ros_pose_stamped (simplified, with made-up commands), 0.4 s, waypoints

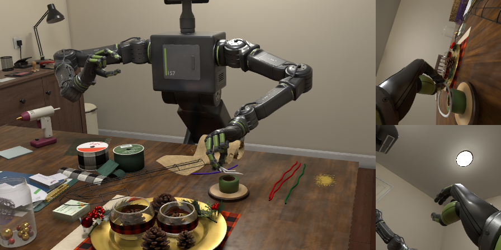R 430 -105 325, 0 100 0, 1 0 100, 29, tips 15 25 124, 24 69 125, 6 69 125, -10 40 66, -22 39 60. L 654 336 86, 73 23 -65, -62 62 -48, 0, tips 15 -37 126, 24 -49 125, 7 -50 127, -10 -40 62, -21 -39 57. Camera 1802 731 580, -88 -37 -29, -38 93 -3
right_pose: {position: {x: 0.4301, y: -0.1053, z: 0.3254}, orientation: {x: -0.003, y: -0.707, z: -0.708, w: 0.001}}
right_gripper: {position: 0.0293}
right_thumb: {thumb_x: 0.0149, thumb_y: 0.0246, thumb_z: 0.1244}
right_index: {index_x: 0.0236, index_y: 0.0686, index_z: 0.1253}
right_middle: {middle_x: 0.0063, middle_y: 0.0691, middle_z: 0.1252}
right_ring: {ring_x: -0.0101, ring_y: 0.0403, ring_z: 0.0661}
right_little: {little_x: -0.0217, little_y: 0.0395, little_z: 0.0599}
left_pose: {position: {x: 0.6540, y: 0.3363, z: 0.0857}, orientation: {x: -0.429, y: 0.800, z: -0.080, w: 0.413}}
left_gripper: {position: 0.0000}
left_thumb: {thumb_x: 0.0152, thumb_y: -0.0371, thumb_z: 0.1256}
left_index: {index_x: 0.0242, index_y: -0.0492, index_z: 0.1254}
left_middle: {middle_x: 0.0069, middle_y: -0.0502, middle_z: 0.1265}
left_ring: {ring_x: -0.0101, ring_y: -0.0405, ring_z: 0.0623}
left_little: {little_x: -0.0212, little_y: -0.0393, little_z: 0.0565}

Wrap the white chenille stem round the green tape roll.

right_pose: {position: {x: 0.4307, y: -0.1057, z: 0.3253}, orientation: {x: -0.003, y: -0.709, z: -0.705, w: 0.001}}
right_gripper: {position: 0.0286}
right_thumb: {thumb_x: 0.0150, thumb_y: 0.0245, thumb_z: 0.1244}
right_index: {index_x: 0.0236, index_y: 0.0687, index_z: 0.1253}
right_middle: {middle_x: 0.0063, middle_y: 0.0685, middle_z: 0.1252}
right_ring: {ring_x: -0.0102, ring_y: 0.0403, ring_z: 0.0654}
right_little: {little_x: -0.0214, little_y: 0.0395, little_z: 0.0599}
left_pose: {position: {x: 0.6644, y: 0.3297, z: 0.0719}, orientation: {x: -0.432, y: 0.808, z: -0.084, w: 0.393}}
left_thumb: {thumb_x: 0.0156, thumb_y: -0.0447, thumb_z: 0.1236}
left_index: {index_x: 0.0226, index_y: -0.0451, index_z: 0.1234}
left_middle: {middle_x: 0.0059, middle_y: -0.0460, middle_z: 0.1244}
left_ring: {ring_x: -0.0102, ring_y: -0.0405, ring_z: 0.0622}
left_little: {little_x: -0.0208, little_y: -0.0392, little_z: 0.0567}
